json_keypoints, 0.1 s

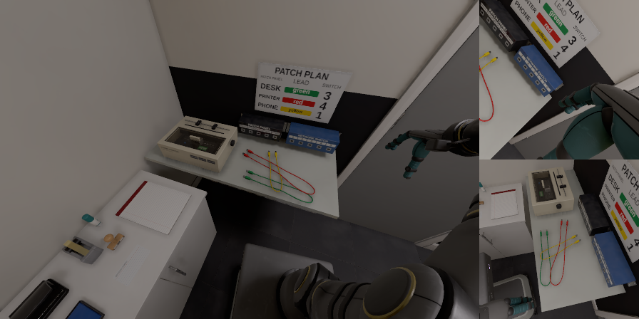R 368 -164 390, 0 0 -100, 100 0 0, 81, tips 13 -10 103, 18 89 104, 3 90 105. Base. Camera 16 175 693, 65 14 -74, 21 -98 0
{"arm": {"points": [368.2, -164.4, 510.0, 318.0, -164.5, 390.0, 418.6, -164.5, 390.1], "thumb": [12.6, -10.3, 103.3], "index": [17.8, 89.0, 104.3], "middle": [3.4, 89.6, 105.3]}, "base": [0.0, 0.0, 0.000]}

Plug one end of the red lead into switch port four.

{"arm": {"points": [368.5, -164.6, 510.0, 318.3, -164.6, 390.0, 418.9, -164.6, 390.0]}, "base": [37.6, -5.4, 0.093]}
